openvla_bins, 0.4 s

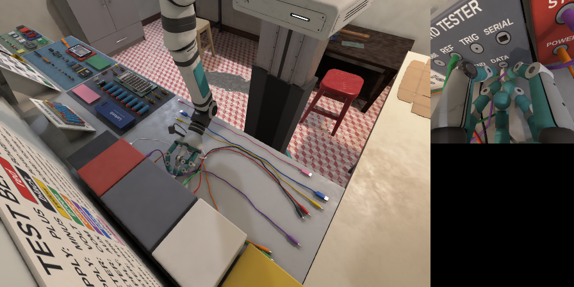R -132 97 713, -39 91 -15, 5 19 98, 23, tips 0 -29 147, 26 -9 146, 6 7 147, 12 -17 93, -8 -3 147. Base. Camera 669, -3 -60 -80

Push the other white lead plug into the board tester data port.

128 129 128 121 132 124 29 128 128 128 128 128 128 124 125 125 128 128 128 128 128 128 128 128 128
